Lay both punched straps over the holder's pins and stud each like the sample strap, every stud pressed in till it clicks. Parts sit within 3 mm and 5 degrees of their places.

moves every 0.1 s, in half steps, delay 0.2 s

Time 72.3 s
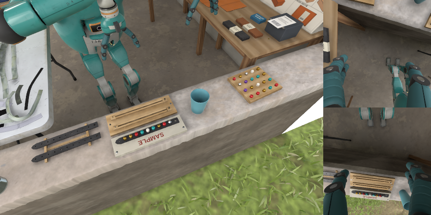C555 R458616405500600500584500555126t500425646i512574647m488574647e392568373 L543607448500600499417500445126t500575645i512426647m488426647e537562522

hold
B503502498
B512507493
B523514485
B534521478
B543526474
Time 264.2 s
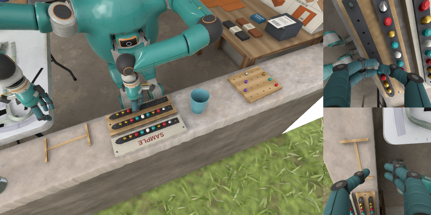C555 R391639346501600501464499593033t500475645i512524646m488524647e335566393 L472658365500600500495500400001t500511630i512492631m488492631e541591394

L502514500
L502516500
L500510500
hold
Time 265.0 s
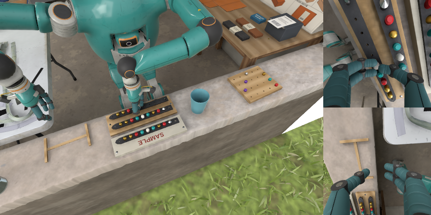C555 R391639346501600501464499593033t500475645i512524646m488524647e335566393 L472661365500600500495500400001t500511630i512492631m488493631e541593394

L500520502
L500520502
hold
hold
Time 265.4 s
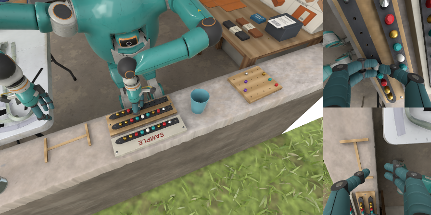C555 R391639346501600501464499593033t500475645i512524646m488524647e335566393 L472662365499600499495499400001t500511629i512492629m488493629e541593394

L500508500
L500500500
L500498500t500499500i500500501m500499501
Lt500502500i500496500m500495500
Lt500505500i500493500m500493500
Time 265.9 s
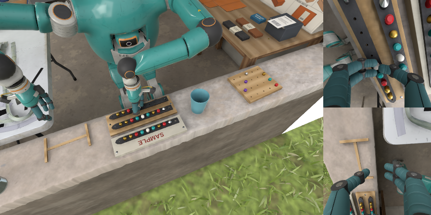C555 R391639346501600501464499593033t500475645i512524646m488524647e335567393 L472662365500600500495500400001t500511629i512492630m488493630e541593394

Lm500493500
Li500494501m500494501
Li500498500m500498500
Lm500499500
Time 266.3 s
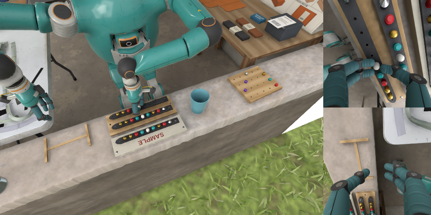C555 R391639346501600501464499593033t500475645i512524646m488524647e335567393 L472662365500600500495500400011t500515629i512486630m488486630e541593394

L500498500
L500492500
L500484500
L504472501
L512460503
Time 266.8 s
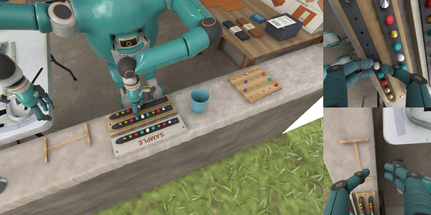C555 R391639346501600501464499593033t500475645i512524646m488524647e335566393 L472661365500600500495500400013t500516629i512485630m488485630e542593394

L531454507
L551454510500502500500
L572456515
L584460520502502499500
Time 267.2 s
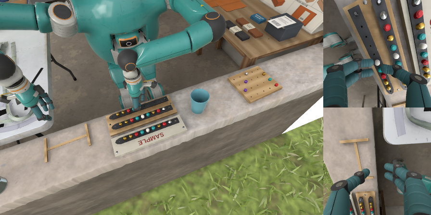C555 R391639346501600501464499593033t500475645i512524646m488524647e335566393 L475653366500600500495499400013t500516629i512485630m488485630e545588395

L591466522502504499500
L595470523502506500500
L597476523502506500500e574480567
L600480522500508500500
